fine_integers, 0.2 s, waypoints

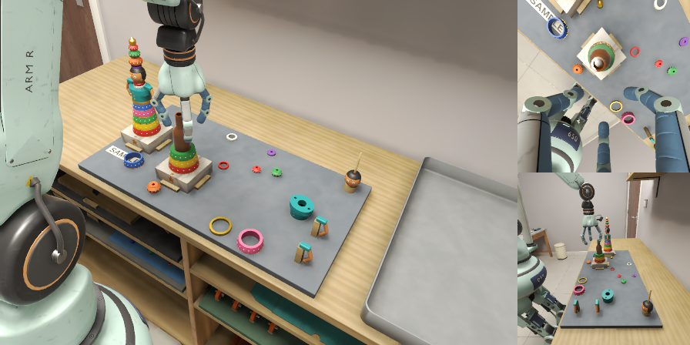R 390 99 218, 0 1 -100, 29 -96 -1, 67, tips 0 -41 146, 36 21 146, -36 21 146. Base. Camera -107 -354 678, 66 35 -67, 52 -85 7
39039,9944,21820,-31014,-4575,-91,6684,0,-4123,14646,3601,2062,14631,-3599,2073,14637,0,0,0

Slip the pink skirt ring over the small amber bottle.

34805,988,16744,-30640,-6860,-95,6793,0,-4182,14600,3636,2073,14595,-3646,2086,14600,-13,24,1
